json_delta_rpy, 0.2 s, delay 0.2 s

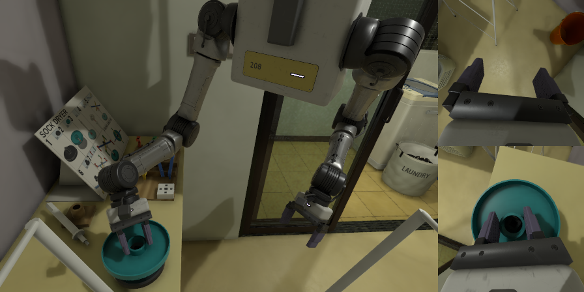R 514 -115 94, 25 59 -77, 92 -39 0, 46. L 196 198 69, 48 -12 -87, -42 -90 -11, 94. Base. Camera 753 244 645, -72 -44 -53, -56 82 8

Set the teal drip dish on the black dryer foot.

{"right": {"position": {"x": 0.4, "y": -0.1, "z": -3.6}, "rotation": {"roll": 0.2, "pitch": -0.1, "yaw": 0.0}, "grip": 0.38}}
